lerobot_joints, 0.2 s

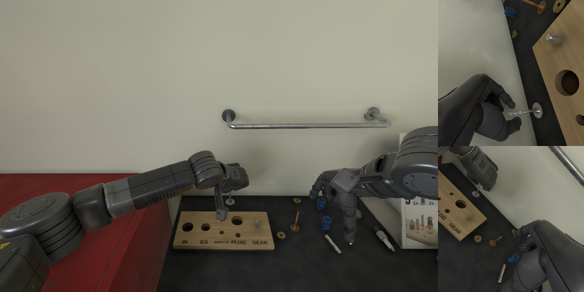R joints 96 51 -68 116 71 -82 44, 506 -168 162, 0 0 -100, 94 33 0, 71, tips 15 -12 123, 15 106 124, 7 43 74, -10 40 67, -21 39 60. L joints 89 26 -82 84 52 -52 -9, 672 59 61, 51 26 -82, -45 89 0, 7, tips 15 -31 124, 15 -64 125, 6 -43 74, -10 -41 66, -22 -39 59. Torso joints 192. Base. Head 9 20. Camera 165 13 502, 87 14 -48, 15 -99 -2
{"right_j1.pos": 95.5, "right_j2.pos": 51.4, "right_j3.pos": -67.9, "right_j4.pos": 116.0, "right_j5.pos": 70.9, "right_j6.pos": -81.8, "right_j7.pos": 43.7, "right_grip.pos": 74, "right_thumb_x.pos": 14.7, "right_thumb_y.pos": -11.8, "right_thumb_z.pos": 122.9, "right_index_x.pos": 15.3, "right_index_y.pos": 105.8, "right_index_z.pos": 123.7, "right_middle_x.pos": 6.6, "right_middle_y.pos": 43.1, "right_middle_z.pos": 74.3, "right_ring_x.pos": -9.9, "right_ring_y.pos": 40.1, "right_ring_z.pos": 66.6, "right_little_x.pos": -21.0, "right_little_y.pos": 39.2, "right_little_z.pos": 59.6, "left_j1.pos": 89.3, "left_j2.pos": 26.2, "left_j3.pos": -81.9, "left_j4.pos": 83.6, "left_j5.pos": 52.3, "left_j6.pos": -51.9, "left_j7.pos": -9.3, "left_grip.pos": 7, "left_thumb_x.pos": 15.1, "left_thumb_y.pos": -31.3, "left_thumb_z.pos": 123.8, "left_index_x.pos": 15.3, "left_index_y.pos": -63.6, "left_index_z.pos": 125.5, "left_middle_x.pos": 6.5, "left_middle_y.pos": -43.3, "left_middle_z.pos": 74.3, "left_ring_x.pos": -9.6, "left_ring_y.pos": -40.7, "left_ring_z.pos": 65.5, "left_little_x.pos": -21.6, "left_little_y.pos": -39.1, "left_little_z.pos": 59.2, "t1.pos": 192.0, "forward.pos": 0.0, "left.pos": 0.0, "turn_left.pos": 0.0, "pan.pos": 8.5, "tilt.pos": 20.1}

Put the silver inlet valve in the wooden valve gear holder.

{"right_j1.pos": 95.5, "right_j2.pos": 51.4, "right_j3.pos": -67.9, "right_j4.pos": 116.0, "right_j5.pos": 70.9, "right_j6.pos": -81.8, "right_j7.pos": 43.7, "right_grip.pos": 74, "right_thumb_x.pos": 14.8, "right_thumb_y.pos": -11.9, "right_thumb_z.pos": 122.9, "right_index_x.pos": 15.0, "right_index_y.pos": 105.1, "right_index_z.pos": 123.2, "right_middle_x.pos": 6.6, "right_middle_y.pos": 43.1, "right_middle_z.pos": 74.1, "right_ring_x.pos": -9.9, "right_ring_y.pos": 40.0, "right_ring_z.pos": 66.4, "right_little_x.pos": -20.8, "right_little_y.pos": 39.3, "right_little_z.pos": 59.7, "left_j1.pos": 89.3, "left_j2.pos": 26.2, "left_j3.pos": -81.9, "left_j4.pos": 83.7, "left_j5.pos": 52.2, "left_j6.pos": -52.0, "left_j7.pos": -9.3, "left_grip.pos": 7, "left_thumb_x.pos": 15.0, "left_thumb_y.pos": -31.4, "left_thumb_z.pos": 123.8, "left_index_x.pos": 15.3, "left_index_y.pos": -61.6, "left_index_z.pos": 125.5, "left_middle_x.pos": 6.4, "left_middle_y.pos": -43.2, "left_middle_z.pos": 73.8, "left_ring_x.pos": -9.6, "left_ring_y.pos": -40.7, "left_ring_z.pos": 65.7, "left_little_x.pos": -21.4, "left_little_y.pos": -39.1, "left_little_z.pos": 59.3, "t1.pos": 192.0, "forward.pos": 0.0, "left.pos": 0.0, "turn_left.pos": 0.0, "pan.pos": 8.5, "tilt.pos": 20.1}
